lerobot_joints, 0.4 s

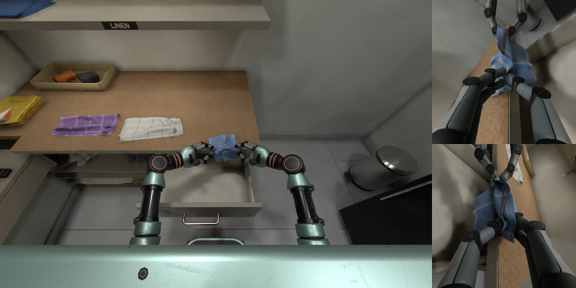R joints -6 6 105 64 -60 -38, 511 -93 829, 55 75 -38, 57 0 82, 0, tips 0 -5 146, 12 4 147, -12 4 147. L joints -5 -7 102 56 -64 -42, 508 21 829, 51 -79 -35, -58 0 -82, 0, tips 0 11 146, 12 -4 147, -12 -5 147. Torso joints 674. Base. Head 0 55. Camera 125 0 1425, 57 0 -82, 0 -100 0
{"right_j1.pos": -6.1, "right_j2.pos": 6.4, "right_j3.pos": 104.5, "right_j4.pos": 64.2, "right_j5.pos": -59.6, "right_j6.pos": -37.5, "right_grip.pos": 0, "right_thumb_x.pos": 0.0, "right_thumb_y.pos": -5.2, "right_thumb_z.pos": 145.8, "right_index_x.pos": 11.5, "right_index_y.pos": 4.0, "right_index_z.pos": 146.7, "right_middle_x.pos": -11.5, "right_middle_y.pos": 4.5, "right_middle_z.pos": 147.4, "left_j1.pos": -5.2, "left_j2.pos": -6.5, "left_j3.pos": 102.2, "left_j4.pos": 56.4, "left_j5.pos": -63.8, "left_j6.pos": -41.8, "left_grip.pos": 0, "left_thumb_x.pos": 0.0, "left_thumb_y.pos": 11.4, "left_thumb_z.pos": 146.4, "left_index_x.pos": 11.5, "left_index_y.pos": -4.4, "left_index_z.pos": 147.2, "left_middle_x.pos": -11.5, "left_middle_y.pos": -4.8, "left_middle_z.pos": 147.3, "t1.pos": 673.8, "forward.pos": 0.0, "left.pos": 0.0, "turn_left.pos": 0.0, "pan.pos": 0.0, "tilt.pos": 54.9}

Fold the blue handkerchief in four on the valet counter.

{"right_j1.pos": -3.5, "right_j2.pos": 6.5, "right_j3.pos": 105.1, "right_j4.pos": 62.9, "right_j5.pos": -61.2, "right_j6.pos": -34.6, "right_grip.pos": 0, "right_thumb_x.pos": 0.0, "right_thumb_y.pos": 21.0, "right_thumb_z.pos": 129.5, "right_index_x.pos": 11.5, "right_index_y.pos": -16.1, "right_index_z.pos": 135.7, "right_middle_x.pos": -11.5, "right_middle_y.pos": -17.6, "right_middle_z.pos": 135.3, "left_j1.pos": -2.3, "left_j2.pos": -6.4, "left_j3.pos": 102.4, "left_j4.pos": 55.1, "left_j5.pos": -65.3, "left_j6.pos": -38.8, "left_grip.pos": 0, "left_thumb_x.pos": 0.0, "left_thumb_y.pos": -17.0, "left_thumb_z.pos": 129.8, "left_index_x.pos": 11.5, "left_index_y.pos": 17.5, "left_index_z.pos": 135.4, "left_middle_x.pos": -11.5, "left_middle_y.pos": 17.0, "left_middle_z.pos": 135.4, "t1.pos": 673.8, "forward.pos": -0.1, "left.pos": -0.3, "turn_left.pos": 0.0, "pan.pos": 0.0, "tilt.pos": 54.8}
